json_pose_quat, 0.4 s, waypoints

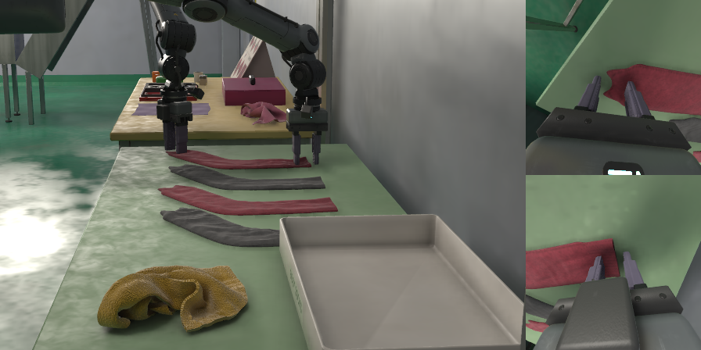R 635 -227 814, 0 0 -100, 97 -23 0, 36. L 368 17 814, 0 0 -100, 32 -95 0, 44. Base. Camera -141 -2050 1260, 33 91 -24, 94 -34 0
{"right": {"position": [0.635, -0.227, 0.814], "rotation": [0.002, -0.783, -0.622, 0.002], "gripper": 0.036}, "left": {"position": [0.368, 0.017, 0.814], "rotation": [0.001, -0.986, -0.165, -0.002], "gripper": 0.044}, "base": [0.000, 0.000, 0.000]}

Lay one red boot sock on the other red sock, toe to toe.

{"right": {"position": [0.628, -0.225, 0.810], "rotation": [0.000, -0.783, -0.622, 0.001], "gripper": 0.020}, "left": {"position": [0.371, 0.007, 0.811], "gripper": 0.023}}
